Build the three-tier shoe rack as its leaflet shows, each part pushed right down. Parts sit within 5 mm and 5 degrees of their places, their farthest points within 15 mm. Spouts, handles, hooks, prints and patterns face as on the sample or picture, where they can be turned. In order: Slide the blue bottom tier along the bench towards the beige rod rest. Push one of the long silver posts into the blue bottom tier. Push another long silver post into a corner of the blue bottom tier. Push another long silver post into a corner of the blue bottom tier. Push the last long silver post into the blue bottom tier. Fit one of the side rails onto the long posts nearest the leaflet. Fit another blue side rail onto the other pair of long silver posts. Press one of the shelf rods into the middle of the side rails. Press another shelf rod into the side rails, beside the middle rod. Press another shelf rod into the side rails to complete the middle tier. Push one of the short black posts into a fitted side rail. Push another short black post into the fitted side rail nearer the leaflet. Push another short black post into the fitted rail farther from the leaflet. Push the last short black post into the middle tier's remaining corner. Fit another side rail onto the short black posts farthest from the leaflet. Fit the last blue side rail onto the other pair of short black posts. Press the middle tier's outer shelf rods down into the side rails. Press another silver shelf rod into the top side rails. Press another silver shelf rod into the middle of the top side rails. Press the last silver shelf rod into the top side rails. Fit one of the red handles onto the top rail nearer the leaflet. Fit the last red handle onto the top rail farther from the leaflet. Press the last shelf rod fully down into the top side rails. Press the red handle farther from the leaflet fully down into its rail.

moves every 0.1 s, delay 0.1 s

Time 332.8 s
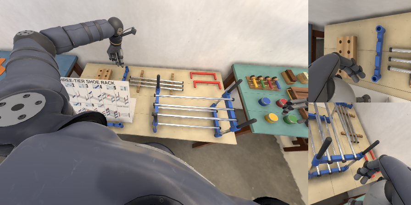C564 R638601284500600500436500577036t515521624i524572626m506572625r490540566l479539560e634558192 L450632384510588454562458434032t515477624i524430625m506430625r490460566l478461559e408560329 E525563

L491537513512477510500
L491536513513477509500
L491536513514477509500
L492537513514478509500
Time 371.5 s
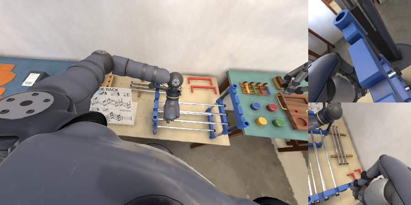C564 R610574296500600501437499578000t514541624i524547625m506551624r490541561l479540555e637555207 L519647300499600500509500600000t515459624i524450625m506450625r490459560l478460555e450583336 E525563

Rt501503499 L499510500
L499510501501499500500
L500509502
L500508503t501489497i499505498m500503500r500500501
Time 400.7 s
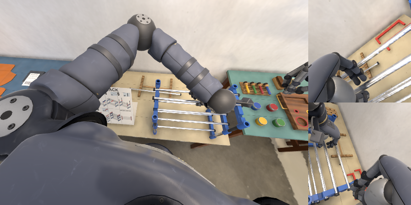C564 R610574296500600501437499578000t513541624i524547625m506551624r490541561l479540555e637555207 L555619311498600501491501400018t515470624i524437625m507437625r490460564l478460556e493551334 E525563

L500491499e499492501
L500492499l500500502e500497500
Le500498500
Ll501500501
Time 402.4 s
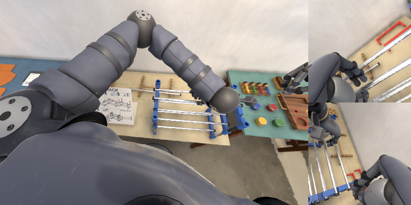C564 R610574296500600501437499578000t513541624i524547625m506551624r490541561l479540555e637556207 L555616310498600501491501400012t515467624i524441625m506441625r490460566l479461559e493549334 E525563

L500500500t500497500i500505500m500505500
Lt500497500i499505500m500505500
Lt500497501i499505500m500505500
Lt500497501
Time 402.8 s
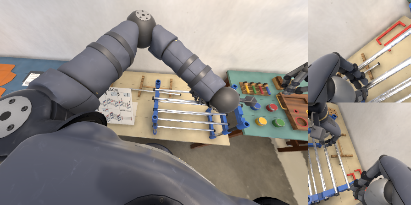C564 R610574296500600501437499578000t513541624i524547625m506551624r490541561l479540555e637556207 L555616310498600501491501400002t515463624i524447626m506447625r490460566l479461559e493549334 E525563

Lt500496500
Lt500498499
Lt501486495i499506497m500506497r500500499l500500499
Lt503471486i496514493m499513492r500500497l500500498
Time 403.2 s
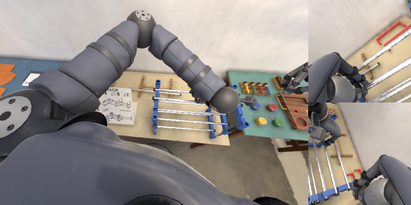C564 R610574296500600501437499578000t513541624i524547625m506551624r490541561l479540555e637556207 L555616310498600501491500400000t515460624i523450626m506450625r490460566l479461559e493549334 E525563

Lt505467482i495516492m498515490l501500497
Lt503476488i498513494m499511493r500500497l501499497
L500502500t502486494i500508497m499506497r500500497
L500506500t500496498i498502499m499501499r500500497l500500498
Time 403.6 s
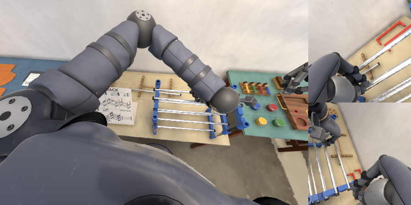C564 R610574296500600501437499578000t513541624i524547625m506551624r490541561l479540555e637556207 L555616310498600501491501400000t516453622i526453624m505453623r490460562l479460556e493549334 E525563

L499510500t499505501i498498501m501498501r500500497l500500498
L498512500499500501500m501498501r500500497l500500498
L497515499r500499498l500499499
L497520498498500502500i499503499m500498502r499498500
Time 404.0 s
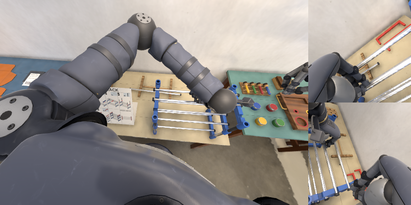C564 R610574296500600501437499578000t513541624i524547625m506551624r490541561l479540555e637556207 L556619311498600501491501400000t516456622i525449626m505453623r490460559l479460553e494551334 E525563

L496522498t500498499i499504499m500499502r499499502l500500502
L496522498t500497499r500500503
L497522498i499504498l500501502
Lm500498502r500500502l501500502
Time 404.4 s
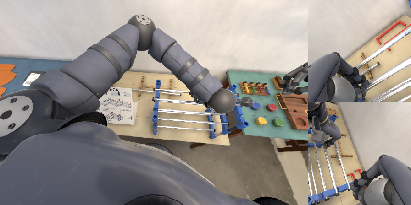C563 R610574297500600501437499578000t513541624i524547625m506551624r490541561l479540555e638556208 L556619312498600501492501400000t516458622i525450626m505455622r490459561l478460555e494552335 E525563

Lt500495499
L498520499i498505499m501498502
L499518500
L500515501
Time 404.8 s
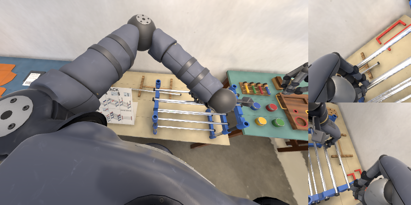C563 R610574297500600501437499578000t513541624i524547625m506551624r490541561l479540555e638556208 L556619312498600501492501400000t516458623i525450626m505456622r490459563l479460557e494552335 E525563

L501512502
L502511502499500501500
hold
Lt500494499
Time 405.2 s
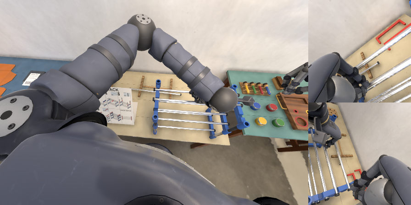C563 R610574296500600501437499578000t513541624i524547625m506551624r490541561l479540555e637556207 L556619312497600500492500400000t516459623i524451625m506456622r490459563l479460557e494551334 E525563

hold
hold
L500508501500501500500t500496499i499503499m500496502r500500501
L500504501t500503500i500496500m501490502r500500502l500501501
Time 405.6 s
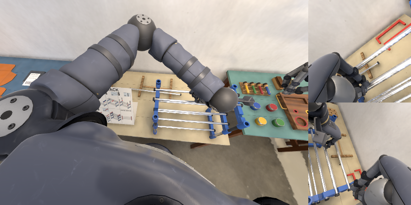C563 R610574297500600501437499578000t513541624i524547625m506551624r490541561l479540555e637556207 L556619312498600500492500400000t516458623i524450626m506455623r490459563l479460557e494552334 E525563

L500499500t499511501i500491500m501483503l500500502e502495499
L500492500t499513501i500489499m501481502r500500502l500500502
L500482501t499511501i499488500m500487502l500500502
L496476505499501499500r500501501
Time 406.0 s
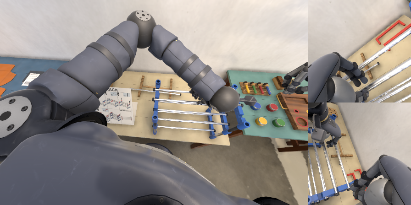C564 R610574296500600501437499578000t513541624i524547625m506551624r490541561l479540555e637555207 L556616311497600500491500400014t515468624i524441625m507438625r490459565l479460559e493549333 E525563

L484483519495503495500
L472494536490505491500i500499500
L464499548488506489500e415501523
L460500552489506489500e411501513
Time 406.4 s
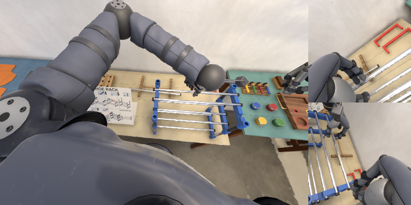C564 R610574296499600501437499578000t513541624i524547625m506551624r490541561l479540555e637556207 L546610324508599488484489402022t515471624i523435625m506435626r490460566l479461560e468547343 E525563

L459500551491505489500e413504503
L461502549493503489500e420507494
L463507549495502490500e432509488
L464516548497501492500e445510486
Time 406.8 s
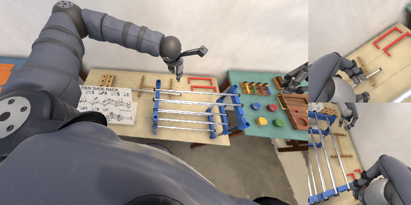C564 R610574296500600501437499578000t513541624i524547625m506551624r490541561l479540555e637555207 L532610343521595477477482404022t515471624i524435625m506435626r490460566l479461560e441548343 E525563

Re500499500 L466528544499499494500e459515486
L470539538500498495500e472518488
L477548530501498498500e487518493
L482554522502497501500e499521497
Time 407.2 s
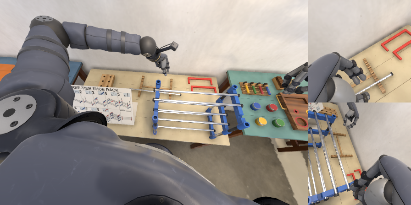C564 R610574296500600501437499578000t513541624i524547625m506551624r490541561l479540555e637555206 L519624361529592475476482405022t515471624i524435625m506435626r490460566l479461560e422554337 E525563

L487556518502497504500e508523500
L489558517502497506500e515523502
L490560516502498508500e521524503
L489559516502498510500e524525502
